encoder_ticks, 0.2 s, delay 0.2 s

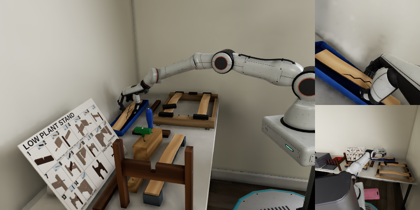R joints 41 73 37 24 27 -51, 798 -558 49, 17 -15 -97, 91 -35 21, 45, tips 22 33 177, 34 99 178, 9 99 178, -15 60 80, -31 59 72. Torso joints 474. Camera 761 832 614, -10 -93 -36, -99 12 -5
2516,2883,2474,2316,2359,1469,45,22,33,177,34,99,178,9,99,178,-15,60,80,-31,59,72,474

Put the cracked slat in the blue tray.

2516,2883,2480,2325,2351,1464,30,23,52,173,32,87,175,9,91,176,-15,61,79,-30,58,73,474
